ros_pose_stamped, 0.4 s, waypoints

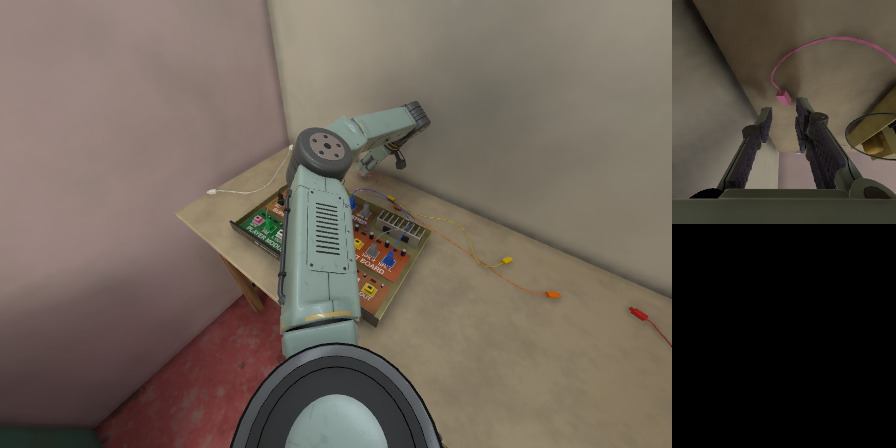R 950 -103 49, 38 38 -84, -73 69 -2, 30. Base. Camera 235 0 547, 67 0 -75, 0 -100 0
pose: {position: {x: 0.9503, y: -0.1033, z: 0.0487}, orientation: {x: -0.382, y: 0.880, z: 0.103, w: 0.263}}
gripper: {position: 0.0303}
base: {forward: 0.0000, left: 0.0000, turn_left: 0.000}

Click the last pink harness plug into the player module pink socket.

pose: {position: {x: 0.9502, y: -0.1041, z: 0.0306}, orientation: {x: -0.399, y: 0.869, z: 0.124, w: 0.266}}
base: {forward: 0.0001, left: 0.0001, turn_left: 0.000}
